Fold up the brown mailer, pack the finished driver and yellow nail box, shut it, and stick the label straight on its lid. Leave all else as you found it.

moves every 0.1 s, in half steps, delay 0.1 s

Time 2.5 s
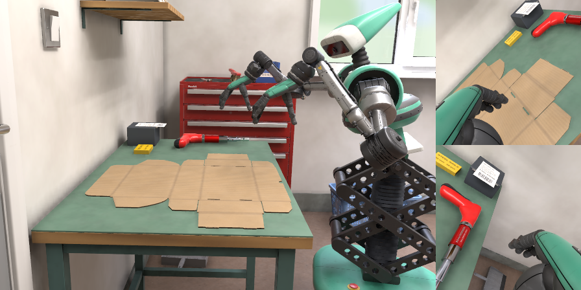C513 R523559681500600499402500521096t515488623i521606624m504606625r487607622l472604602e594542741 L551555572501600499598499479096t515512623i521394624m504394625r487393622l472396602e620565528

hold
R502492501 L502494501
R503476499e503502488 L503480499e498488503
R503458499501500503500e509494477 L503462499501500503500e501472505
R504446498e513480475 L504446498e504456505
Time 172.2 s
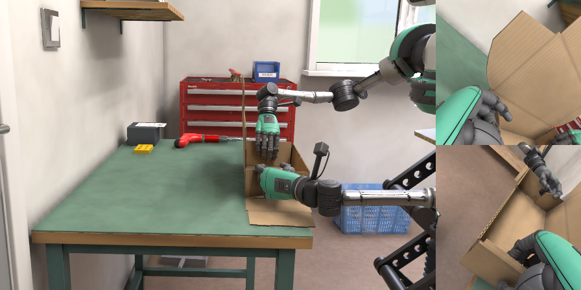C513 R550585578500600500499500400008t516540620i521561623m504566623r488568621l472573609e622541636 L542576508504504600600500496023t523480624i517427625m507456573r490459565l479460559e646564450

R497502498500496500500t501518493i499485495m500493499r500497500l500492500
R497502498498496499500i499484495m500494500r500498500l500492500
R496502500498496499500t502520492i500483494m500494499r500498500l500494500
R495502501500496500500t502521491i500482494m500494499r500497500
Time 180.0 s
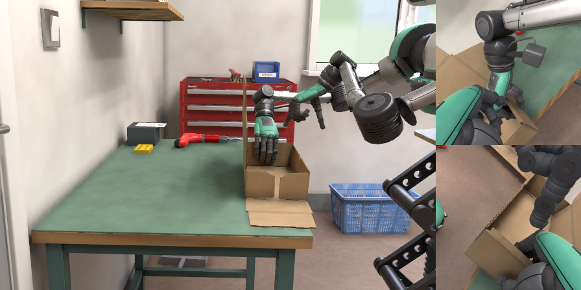C513 R549587578500600500507500400003t518541622i521559624m505558624r488557620l472559610e620541634 L574558576500600500597500476083t515513623i519396625m504434617r488449607l479459589e599538489

Li501498499m500477502r500465507
Lm500490499r501485498l499476494
Lr500491498l500491495
Rt501520491i499486495m500495498 L496522500
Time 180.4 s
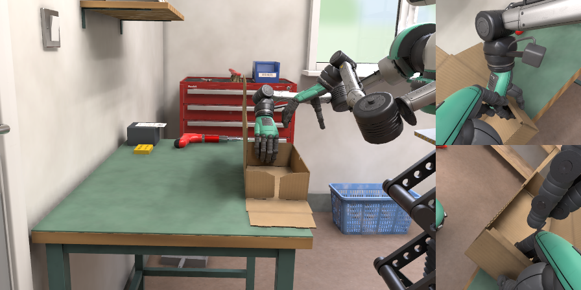C513 R549587578500600500507500400003t518541622i521559624m505558624r488557620l472559610e620541634 L574558576500600500597500476096t515513623i521398625m504396625r487399622l472401605e599538489

R501510498t500514495i499490497m500497499r500499500 L496558500m500498500
R501512498t500510496i499492497m500498499 L496574500m500499500
R501512498t499508498i499493498m500499500r499500500 L497558498
Rt499507498i500495498 L498534499
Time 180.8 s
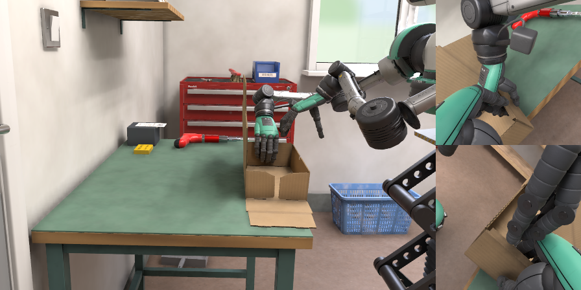C513 R549587578500600500507500400004t518539622i521559624m505558624r488557621l472559610e620541634 L574569576500600499597500476096t515513623i521399626m504394625r487394621l473399604e601543487

Rt499505499i500496499m499500500 L498520499
Ri500497499 L498524499
Rt500505499m500501500 L498526499
Ri500498499r500501501 L498530499m501500502
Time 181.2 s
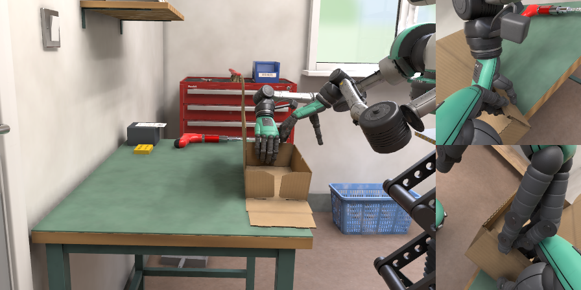C513 R549588578500600500507500400005t517538623i521559624m504558624r487557621l472559610e620541634 L573571576497600501597503476096t515513623i521399626m503394624r487394621l473399604e602544486

Ri500498500 L498534499
Rt500505499 L497536498
Rt501505498r500499500l500498500 L497534498497502489500m502500503
Rt501506498i500497499m500499500
